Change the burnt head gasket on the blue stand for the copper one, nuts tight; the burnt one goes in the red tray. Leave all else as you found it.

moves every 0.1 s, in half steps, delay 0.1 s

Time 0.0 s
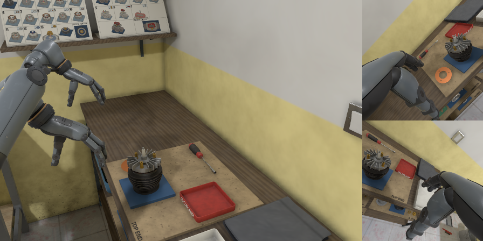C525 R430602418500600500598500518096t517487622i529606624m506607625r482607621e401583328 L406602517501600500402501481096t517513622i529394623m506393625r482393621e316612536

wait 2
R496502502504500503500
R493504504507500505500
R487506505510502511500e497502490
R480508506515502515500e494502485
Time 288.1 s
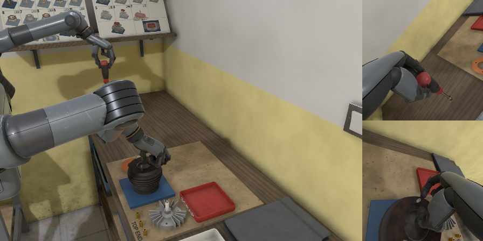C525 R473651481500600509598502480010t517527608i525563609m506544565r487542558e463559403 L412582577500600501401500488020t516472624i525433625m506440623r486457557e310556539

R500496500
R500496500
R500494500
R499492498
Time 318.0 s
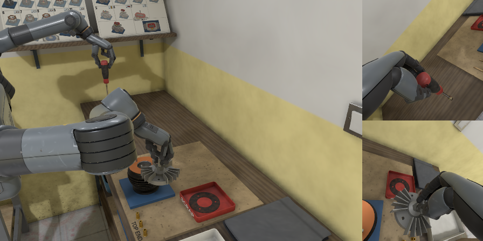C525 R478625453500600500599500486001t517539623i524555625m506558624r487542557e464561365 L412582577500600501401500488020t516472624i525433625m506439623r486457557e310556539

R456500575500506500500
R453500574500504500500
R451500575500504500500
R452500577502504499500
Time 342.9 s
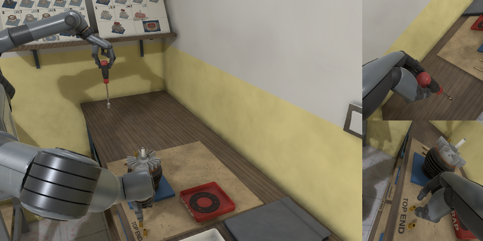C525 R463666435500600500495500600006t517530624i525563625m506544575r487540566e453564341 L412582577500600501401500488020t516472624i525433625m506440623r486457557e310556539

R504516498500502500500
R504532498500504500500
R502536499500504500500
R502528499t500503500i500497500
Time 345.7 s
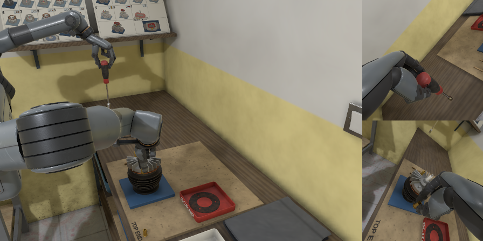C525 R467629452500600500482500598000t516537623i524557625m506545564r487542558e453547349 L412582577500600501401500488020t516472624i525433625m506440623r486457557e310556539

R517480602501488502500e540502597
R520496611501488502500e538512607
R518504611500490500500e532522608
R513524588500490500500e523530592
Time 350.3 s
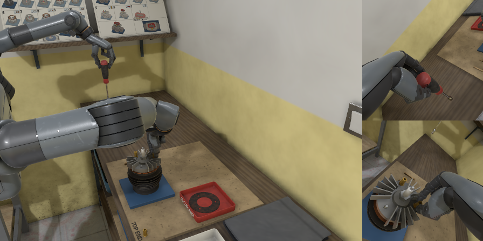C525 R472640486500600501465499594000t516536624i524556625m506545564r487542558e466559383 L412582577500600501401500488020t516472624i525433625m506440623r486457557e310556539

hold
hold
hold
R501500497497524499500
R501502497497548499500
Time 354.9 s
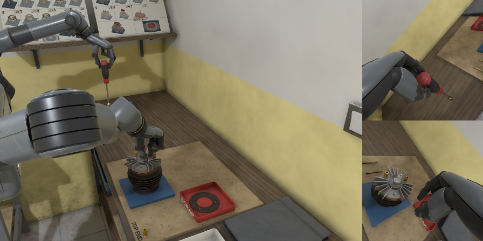C525 R470627455500600501556499583006t517530624i525563625m506543574r487540566e454545353 L412582576500600501401500489020t516472624i525433625m506440623r486457557e310556539

R495576426500466500500e475534439
R497588429500466500500e480534454
R498590427500468500500e482536462
R497588429500468500500e485536467
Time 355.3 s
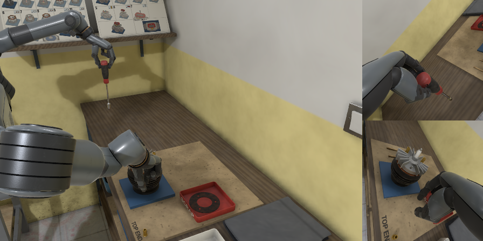C525 R469644439500600500533500594006t517530624i525563625m506543574r487540566e448552338 L412582577500600500401500488020t516472624i525433625m506440623r486457557e310556539

R497586434500466500500e492532480
R496578450500470500500e503524494
R499566471500478500500e514522506
R499544489497486499500e516518514
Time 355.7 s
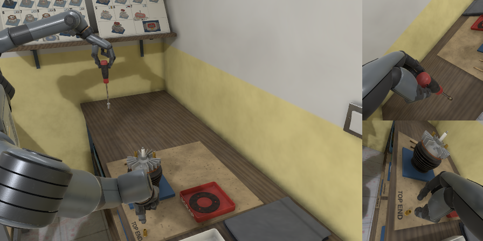C525 R468661426500600500511500599006t517530624i525563625m506543574r487540566e446559333 L412582577500600501401500488020t516472624i525433625m506440623r486457557e310556539

R501520497e508510507
R500502500500498500500
hold
hold
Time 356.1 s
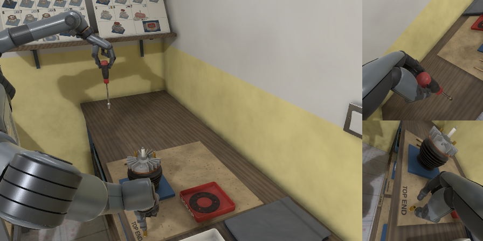C525 R468665426500600500506500600006t517530624i525563625m506543574r487540566e448561335 L412582577500600501401500488020t516472624i525433625m506440623r486457557e310556539

R500504500
R502518499
R504530498
R504532498
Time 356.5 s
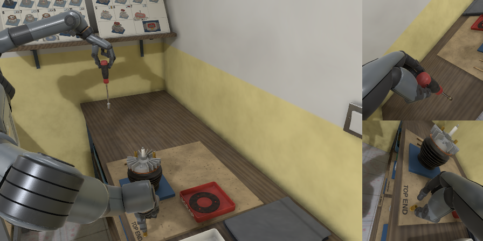C525 R468668425500600500506500600006t517530624i525563625m506543574r487540566e448562335 L412582577500600501401500488020t516472624i525433625m506440623r486457557e310556539

R502528499t500503500i500498500
R502516499t500505500i500495500
R500506500t500505500
Rt500505500i500495500
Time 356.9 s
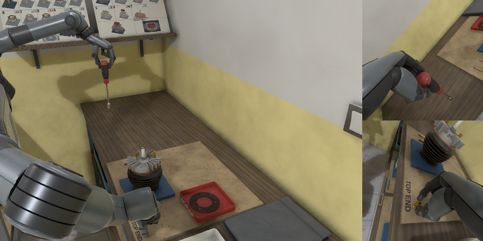C525 R468673425500600500506500600002t517533624i525560625m506543574r487540566e450567336 L412582577500600501401500488020t516472624i525433625m506440623r486457557e310556539

Rt500505500i500495500
Rt500502499i500498499
Rt501505498i500495498m500500499r500500499
Rt501507497i499493497m500500497r500500497
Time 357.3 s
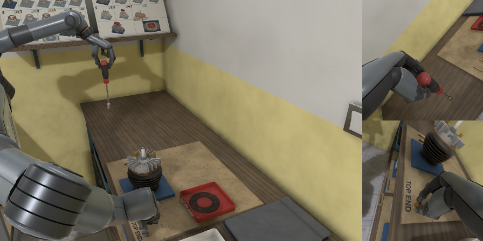C525 R468673425500600500506500600000t516535624i524558625m506543574r487540566e450567336 L412582577500600501401500488020t516472624i525433625m506440623r486457557e310556539

hold
Rm500500497r500500497
Rm500500497r500500497
Rt502506499m500500497r500500497
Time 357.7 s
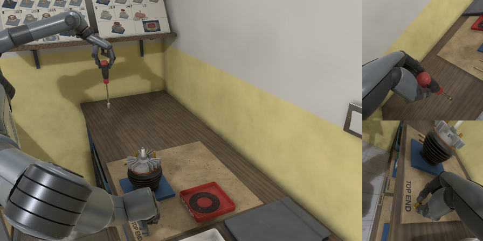C525 R468673425500600500506500600000t516537623i524557625m506543571r487540563e450567336 L412582577500600501401500488020t516472624i525433625m506440623r486457557e310556539

hold
R500494500m500500497r500500497
R500470500500504500500
R499440503500510500500
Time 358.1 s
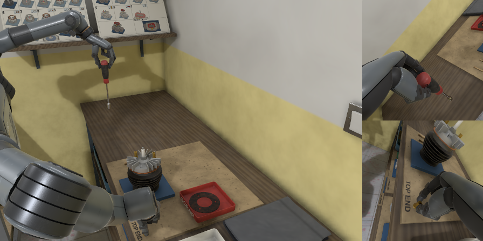C525 R468672425500600500506500600000t516536623i524557625m506544567r487541559e450567336 L412582577500600501401500488020t516472624i525433625m506440623r486457557e310556539

R496416518500516500500m500501498r500501499
R494402535500522500500
R493400551498526501500
R493406560498524501500r500501499
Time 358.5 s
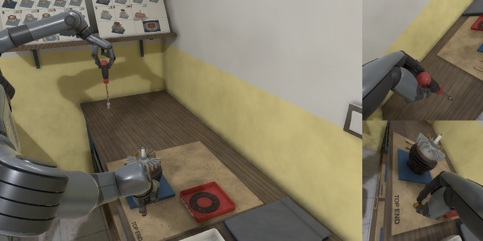C525 R468653430500600500520500598000t516536623i524557625m506544565r487541558e445561332 L412582577500600501401500488020t516472624i525433625m506440623r486457557e310556539

R493426556500520500500e513472525
R495442546500516500500e513452534
R495450539500514500500e510440540
R494446539500514500500e506440542
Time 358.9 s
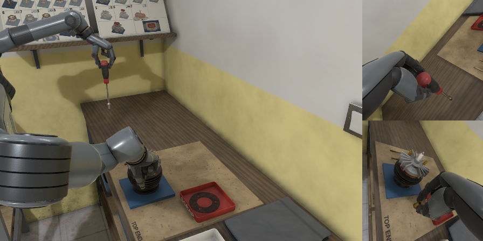C525 R467638442500600499534501594000t516537623i524557625m506545565r487542557e447554336 L412582577500600501401500488020t516472624i525433625m506440623r486457557e310556539

R492434554500518500500e509446547
R491432573500524500500e520454564
R490452593500526500500e532462591
R490484598500526500500e537474609
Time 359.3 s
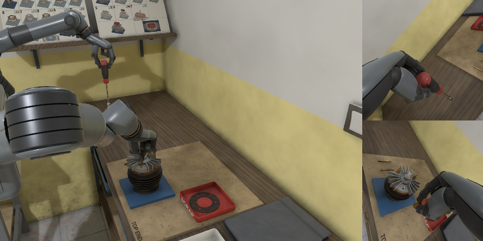C525 R465624455500600500548500587000t516537623i524557625m506545565r487542557e449542347 L412582576500600501401500488020t516472624i525433625m506440623r486457557e310556539

R491524582500526500500
R493552556500524500500
R497566524502516499500
R500560504
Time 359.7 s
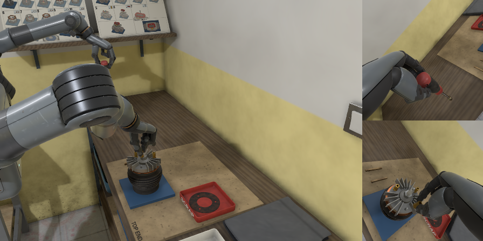C525 R464631471500600499563501577000t516537623i524557625m506545565r487542557e458541369 L412582577500600501401500488020t516472624i525433625m506440623r486457557e310556539

R500534496502502499500
Rt503507498
R497500499
hold
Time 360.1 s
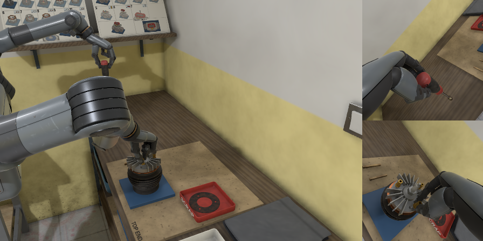C525 R464637471500600500565500576000t517537624i524557625m506545565r487542557e461547372 L412582577500600501401500488020t516472624i525433625m506440623r486457557e310556539

hold
R497504499
R496508500
R494508501
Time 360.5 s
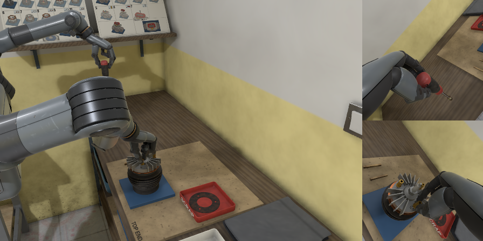C525 R463638471500600500565500576000t517537624i524557625m506545565r487542557e461547372 L412582577500600501401500488020t516472624i525433625m506440623r486457557e310556539

R494510501
R496510500
R500510500
R502510499
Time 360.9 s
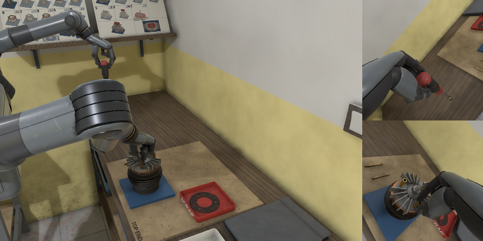C525 R462640471500600500565500576000t517536624i524557625m506545565r487542557e462549373 L412582577500600501401500488020t516472624i525433625m506440623r486457557e310556539

R500498500
hold
hold
hold
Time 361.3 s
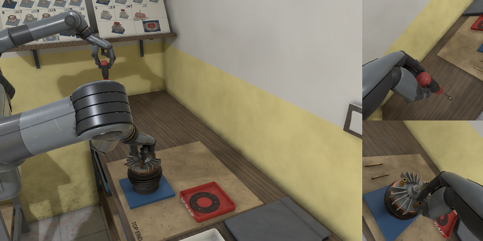C525 R462640471500600500565500576000t517536624i524557625m506545565r487542557e462549373 L412582577500600501401500488020t516472624i525433625m506440623r486457557e310556539

hold
hold
R499500498500536500500
R498500496498570501500e504500550
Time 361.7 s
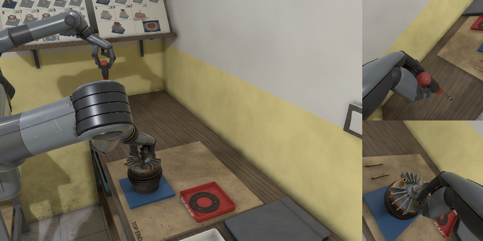C525 R462640471500600500567500574000t517536624i524557625m506545565r487542557e462549373 L412582577500600501401500488020t516472624i525433625m506440623r486457557e310556539

R496500497498582501500
R496500497499584498500e499498575
R496500497499584498500
R496500497497584499500e494506575
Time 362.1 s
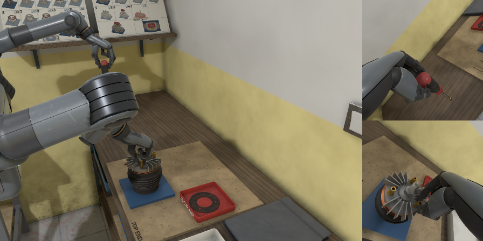C525 R462640471500600500598500522000t517536624i524557625m506545565r487542557e463549386 L412582577500600501401500488020t516472624i525433625m506440623r486457557e310556539

R496500497498584501500
R496500497497578499500e490510562
R497500499497548499500
hold
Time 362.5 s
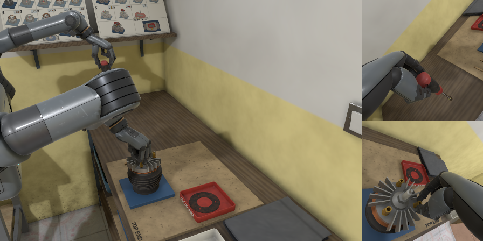C525 R461640471500600500594500465000t517536624i524557625m506545565r487542557e461552400 L412582577500600501401500488020t516472624i525433625m506440623r486457557e310556539

hold
hold
Rt501505498i499495498
R499500498500500500500t500502499i500498499
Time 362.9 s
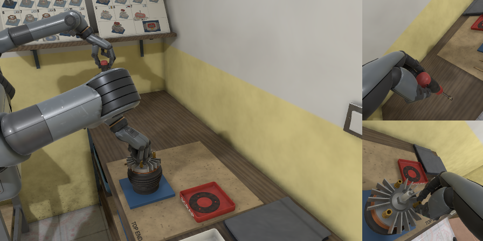C525 R461640471500600499593500462000t517536624i524557625m506545565r487542557e461552402 L412582577500600501401500488020t516472624i525433625m506440623r486457557e310556539

Rt500499500i500501500
Rt500499500i500501500
Rt500498500i500502500
Rt500498500i500503500
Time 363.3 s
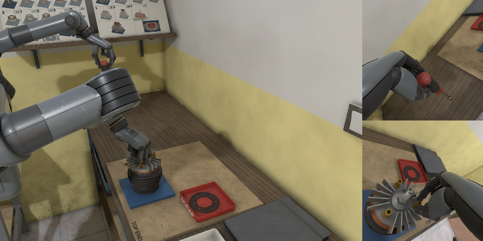C525 R461640471500600499593500462000t517535624i525558625m506545565r487542557e461552402 L412582577500600501401500488020t516472624i525433625m506440623r486457557e310556539

Rt500496500i500504500
Ri500504500
Ri500504500
Rt500497501i500504501
Rt500496501i500504501
Ri500504502
R500496500i500505502
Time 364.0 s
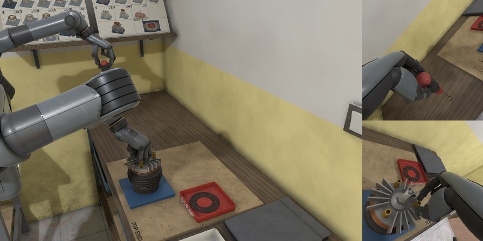C525 R461640470500600499593500462003t517533623i525561624m506545565r487542557e461552402 L412582577500600501401500489020t516472624i525433625m506440623r486457557e310556539

R500480500t500495501
R504458498t501493501i501506501m500500502r500499501
R510434488500494500500t501491500i501508499m500499505r500499505
R517420473500486500500t500488499i501511499m500499507r500499505
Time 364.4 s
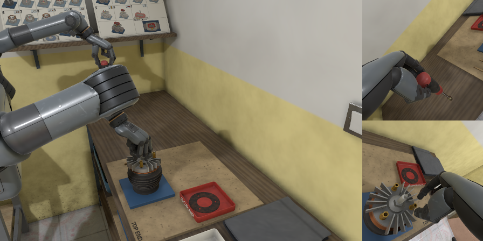C525 R461633470500600499593500463012t517527624i525567626m506544566r487542558e461550400 L412582577500600500401500488020t516472624i525433625m506440623r486457557e310556539

R536438440500472500500t499486499i501514499m500500506r500499506e500464394
R556464414500456500500t499484500i501516500m500500505r500499505e498480354
R565478400503450501500t500483500i502516500e486498331
R566482398503450501500t500482500i501517500r500500502e467512325
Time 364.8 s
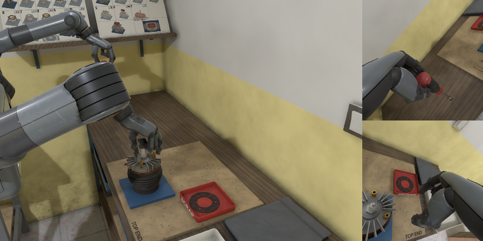C525 R470622456500600500599500487038t516510624i527585625m506544574r487540565e460543379 L412582577500600500401500488020t516472624i525433625m506440623r486457557e310556539

R565480400500450500500t500482499i501516500r500500501e447520336
R564478403499450498500t500486498i501512499
R564478403499450498500
R565480400500448500500
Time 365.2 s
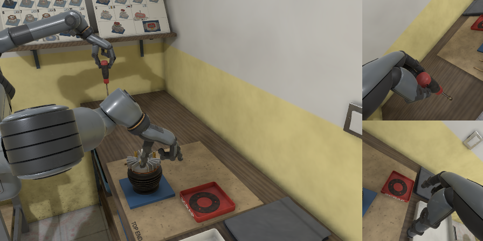C525 R484617435500600500597500525068t516489622i529604624m506543574r487540566e449547343 L412582577500600500401500489020t516472624i525433625m506440623r486457557e310556539

R567480399502450499500i500501500
R567480399502450499500
R568478401500450500500
R563478410499452498500
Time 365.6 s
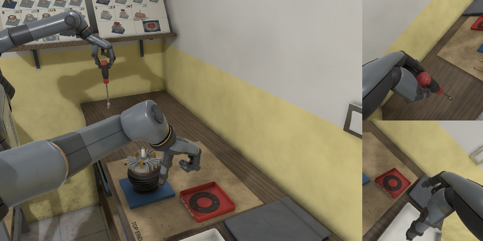C525 R498613412499600500581500559071t516487622i529605624m506543574r487540566e431554323 L412582576500600501401500489020t516472624i525433625m506440623r486457557e310556539

R539486446501468497500
R513494482
hold
hold
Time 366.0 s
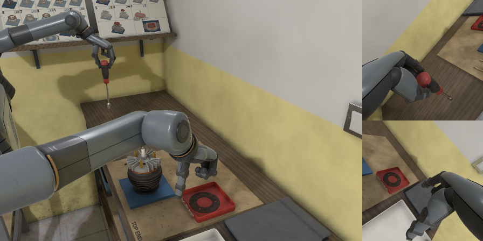C525 R505611402500600501569499573070t517487622i529605624m506543574r487540566e426556320 L412582577500600501401500488020t516472624i525433625m506440623r486457557e310556539

hold
hold
R499502498
R499502498498500501500
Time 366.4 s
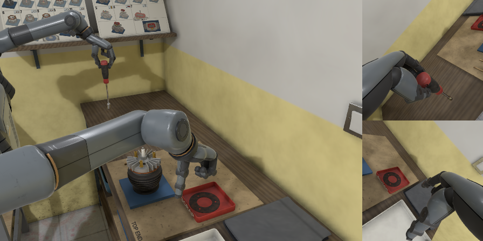C525 R505611403500600501569499573070t517487622i529605624m506543574r487540566e426556320 L412582577500600501401500488020t516472624i525433625m506440623r486457557e310556539

R499502498
hold
hold
hold
L520494456504492500500
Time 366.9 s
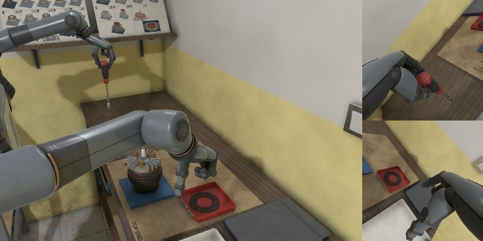C525 R505611402500600500569500573070t517487622i529605624m506543574r487540566e426556320 L412582577500600501401500488020t516472624i525433625m506440623r486457557e310556539

L539492412509482500500
L547490392511478499500
L549488391509478500500
L548490393509478500500
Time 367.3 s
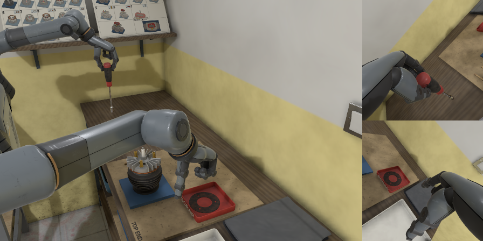C525 R505611402500600500569500573070t517487622i529605624m506543574r487540566e426556320 L420580559500600507403502476020t516472624i525433625m506440623r486457557e309555538

L548492398509478500500
L548492398509480500500
L547492396509480500500
L549496395509478500500e594460516
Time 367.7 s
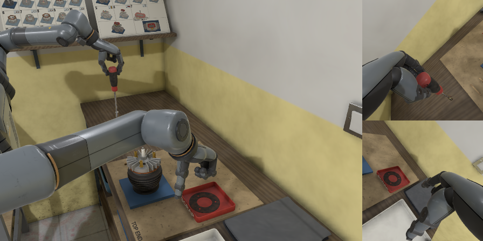C525 R505611403500600500569500573070t517487622i529605624m506543574r487540566e426556320 L430579537498599514408504461020t516472624i525433625m506440623r486457557e319551542

L551500394509478500500
L551504396509478500500
L551510399509478500500
L552514401509480500500e634456468
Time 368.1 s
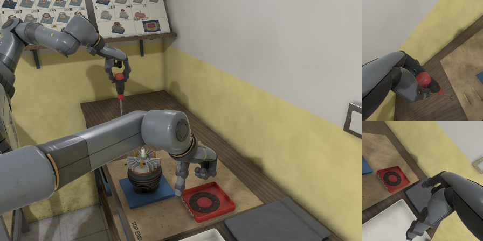C525 R505611402500600500569500573070t517487622i529605624m506543574r487540566e426556320 L440579514496598520415507447020t516472624i525433625m506440623r486457557e342542544

L553514400509480500500e635458452
L552514398511478499500e635464434
L552516398511478499500e626468418
L552516398509480500500e605458395
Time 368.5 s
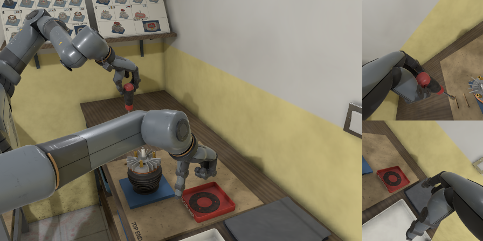C525 R505611402500600500569500573070t517487622i529605624m506543574r487540566e426555320 L451582493492596527425512435020t516472624i525433625m506440623r486457557e371533534

L548516402509482500500e583450379
L532526431507488501500e558472408
L517534464504494500500e537498454
L504526491
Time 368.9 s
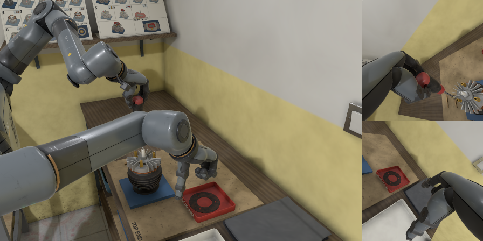C525 R505611402500600500569500573070t517487622i529605624m506543574r487540566e426555320 L460587475488594531433516427020t516472624i525433625m506440623r486457557e390526512

hold
L497500504497500499500
L499498498
L500500496
